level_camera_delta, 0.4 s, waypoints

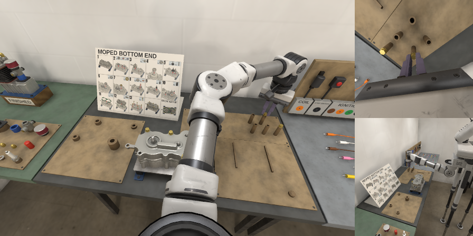R 393 487 521, 0 100 0, -81 0 59, 12. Base. Camera 1389, 0 71 70, 100 0 0

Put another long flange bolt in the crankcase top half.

R497430498500471501489
